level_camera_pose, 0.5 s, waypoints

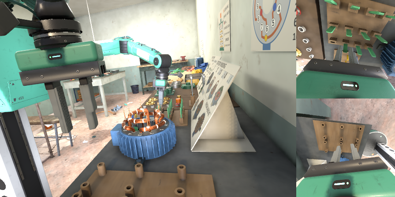R -126 89 263, 1 100 0, -100 1 -4, 32. L 39 235 872, -14 99 3, -22 -1 -97, 21. Base. Camera 1122, -3 23 97, 99 13 0
R469522316501600500400501496032 L510559468486599503478499403021 B500500500

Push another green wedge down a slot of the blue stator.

R468522316502600500400502496032 L510559468486599503478499403000
